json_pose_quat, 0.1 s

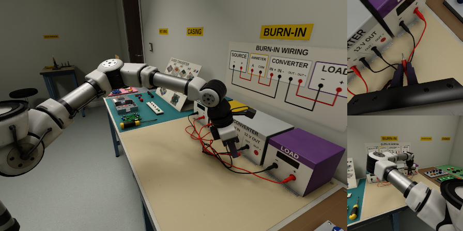R 777 -292 87, 27 -27 -93, -69 -72 1, 11. Base. Camera 307 -539 466, 58 69 -43, 76 -65 -2
{"arm": {"position": [0.777, -0.292, 0.087], "rotation": [0.076, 0.911, -0.364, 0.177], "gripper": 0.011}, "base": [0.000, 0.000, 0.000]}

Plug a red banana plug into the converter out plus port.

{"arm": {"position": [0.801, -0.298, 0.075], "rotation": [0.048, 0.955, -0.224, 0.188], "gripper": 0.000}}
